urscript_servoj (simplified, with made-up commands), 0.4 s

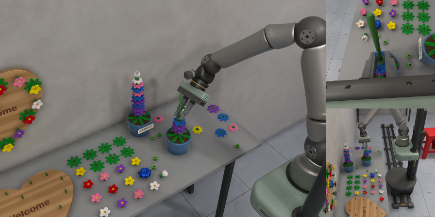R joints 8 22 31 112 46 50 69, 446 295 175, -13 70 -71, 98 18 0, 15. Torso joints 399. Camera -311 879 1050, 62 -42 -66, -55 -83 1
servoj([0.1427, 0.3867, 0.5450, 1.9601, 0.7946, 0.8649, 1.2092])
rq_move(220)
set_torso([0.399])

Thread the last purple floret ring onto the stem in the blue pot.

servoj([0.1418, 0.3988, 0.5446, 1.9675, 0.7987, 0.8510, 1.1949])
rq_move(195)
